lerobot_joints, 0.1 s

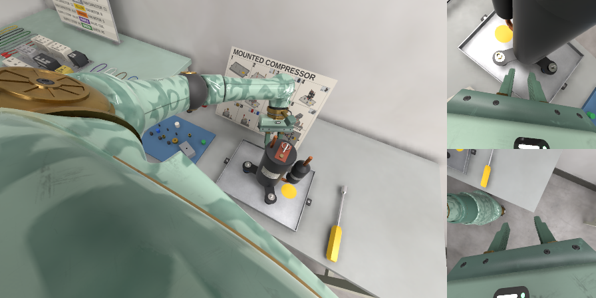R joints 45 106 -54 108 134 -74 150, 340 -498 314, 20 26 -95, 77 -64 -1, 52. L joints 58 26 -67 62 124 -106 105, 459 152 111, -38 -36 -85, -68 74 -1, 28. Torso joints 404. Base. Head 44 59. Camera 93 47 665, 37 36 -86, 69 -72 0
{"right_j1.pos": 45.4, "right_j2.pos": 105.9, "right_j3.pos": -54.3, "right_j4.pos": 108.1, "right_j5.pos": 134.0, "right_j6.pos": -74.0, "right_j7.pos": 150.2, "right_grip.pos": 47, "left_j1.pos": 57.6, "left_j2.pos": 26.1, "left_j3.pos": -67.4, "left_j4.pos": 61.7, "left_j5.pos": 123.6, "left_j6.pos": -106.5, "left_j7.pos": 104.7, "left_grip.pos": 26, "t1.pos": 403.8, "forward.pos": 0.0, "left.pos": 0.0, "turn_left.pos": 0.0, "pan.pos": 44.0, "tilt.pos": 59.0}

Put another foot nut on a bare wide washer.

{"right_j1.pos": 45.4, "right_j2.pos": 105.9, "right_j3.pos": -54.3, "right_j4.pos": 108.1, "right_j5.pos": 133.9, "right_j6.pos": -74.0, "right_j7.pos": 150.3, "right_grip.pos": 47, "left_j1.pos": 54.7, "left_j2.pos": 34.5, "left_j3.pos": -65.9, "left_j4.pos": 67.6, "left_j5.pos": 124.5, "left_j6.pos": -105.4, "left_j7.pos": 103.5, "left_grip.pos": 26, "t1.pos": 403.8, "forward.pos": 0.3, "left.pos": 0.0, "turn_left.pos": 0.0, "pan.pos": 43.9, "tilt.pos": 59.0}
